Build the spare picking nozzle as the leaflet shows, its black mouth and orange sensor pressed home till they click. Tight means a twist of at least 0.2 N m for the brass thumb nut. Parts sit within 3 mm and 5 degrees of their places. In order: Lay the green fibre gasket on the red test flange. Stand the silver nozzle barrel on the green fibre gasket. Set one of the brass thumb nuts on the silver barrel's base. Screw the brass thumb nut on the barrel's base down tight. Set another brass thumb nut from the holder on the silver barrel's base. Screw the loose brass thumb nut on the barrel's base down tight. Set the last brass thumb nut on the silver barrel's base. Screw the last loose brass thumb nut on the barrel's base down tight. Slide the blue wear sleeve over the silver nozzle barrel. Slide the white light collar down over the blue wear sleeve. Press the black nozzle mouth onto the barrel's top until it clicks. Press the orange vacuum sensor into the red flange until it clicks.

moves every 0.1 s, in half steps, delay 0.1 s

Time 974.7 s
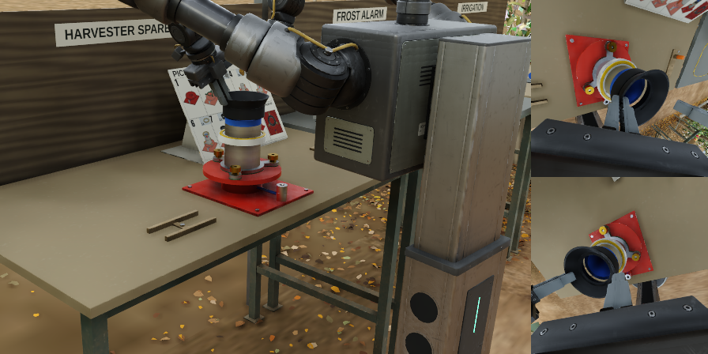C519 R498576644481597483574526562000e570501677 L474583623538587532567450556004e434507540

R493536491 L500520498
R499530496 L502520498
R500524500 L502518500
hold
R500504500
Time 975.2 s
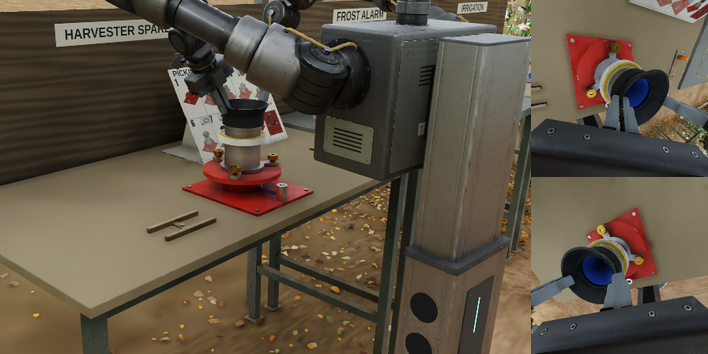C519 R496585642480597483574526562000e566506678 L474588623538587532567451556004e433510541

hold
hold
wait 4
R500506498 L502504498
R500512500 L502510498
R502518498 L502516500
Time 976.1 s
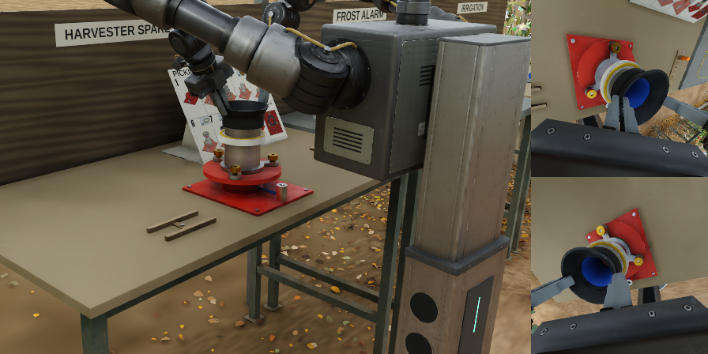C519 R496585642480597483574526562000e566507678 L474589623538587532567451556004e433510541

R502522498 L502520500
hold
hold
L502518498
hold
R500518498
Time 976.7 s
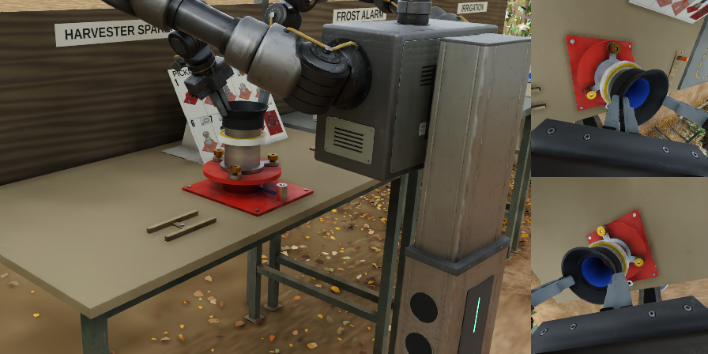C519 R496586642479596484574527562000e567507679 L474589623538587533566450556005e432511541

R500508498 L502512498e503496504
R502496498 L502506498e505492505
R502484498 L502500498e504494503
R500476498 L502494498e502498502
R500482498
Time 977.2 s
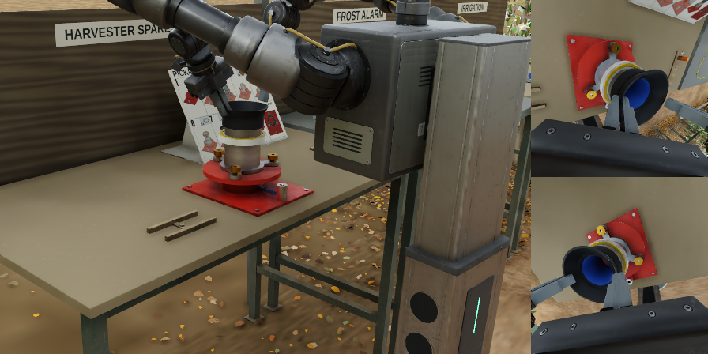C519 R496584642480597483574526562000e567506678 L474589623538587532566450556004e433510541

hold
hold
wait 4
R504500499
hold
hold
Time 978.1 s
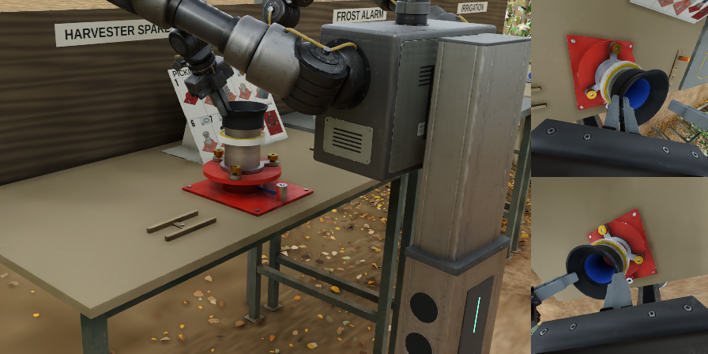C519 R496582642481597483574526562000e567505678 L474589623538587532567451556004e433510541

hold
L502494498500502500516
hold
hold
hold
hold
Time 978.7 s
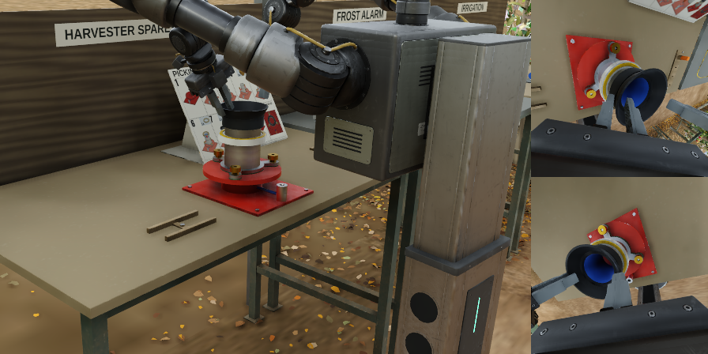C519 R497582642480597483574526562000e567505678 L474588623538587532567451556020e433509541

hold
R501496506500502500500 L495494495
R508486513500506500500 L489478491
R520492533500518498500 L473470472495500505500
R537514559501532494500 L450476451488500513500
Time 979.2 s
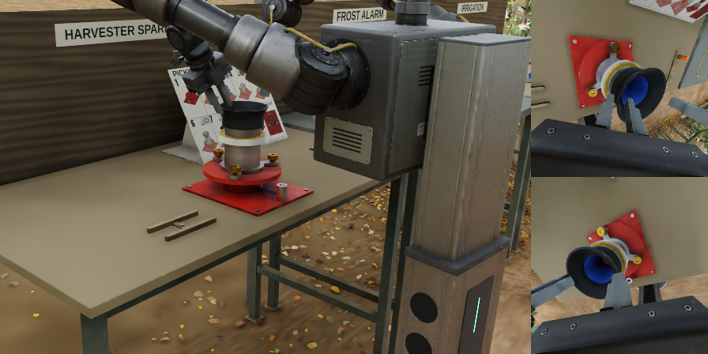C519 R498581644480597484576526559000e568504678 L472585622538587531567451556020e433508540

R546534579499542492538e544518534 L430490432483500520500
R551544589499546490500e548520534 L419498425479500525500
R553544592499548490500 L414502420476498527500
R555544590497548492500 L412502418476500527500e511478477
R555544590497548492500 L414502418476500527500e507486481
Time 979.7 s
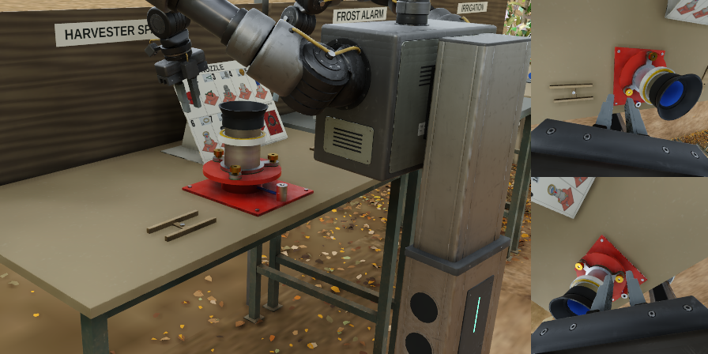C519 R510590666483598490595519524031e580509686 L452583603519597516574475562020e436500531

R553544592497548492500 L421502425479500525500e500498486
R551542589495546491500 L435502439481500522500e497500490
R553544590495548493500 L451502455486500516500e501496496
R553542588495548493500 L471500474491500509500
R555544588495548493500 L489500489
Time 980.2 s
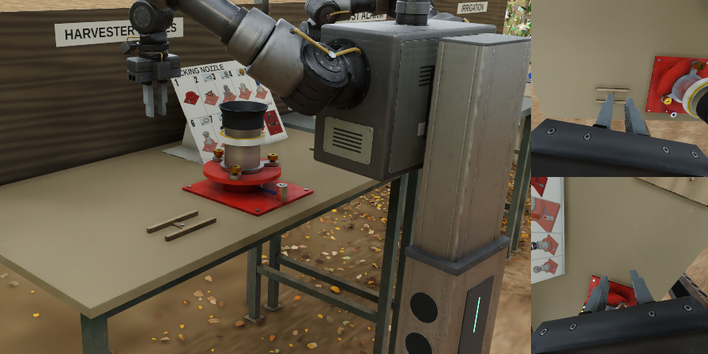C519 R525602689486599493597512480038e593518694 L435583587501600501577498564020e436498527

R553542588495546495500
R553542588493548495500 L500500500500500502500
R551542589493548495500
R551544589492548497500e523532509
R551542585492546497500e519526507
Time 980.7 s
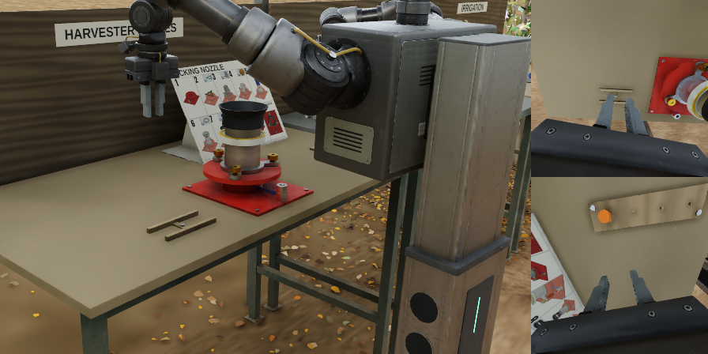C519 R539613713487599491580505440038e603528698 L434583587500600500577500564020e436498527

R546538579494544497500
R538532565494536499500
R528522546496526499500
R516512528498514500500
R507504511500506500500
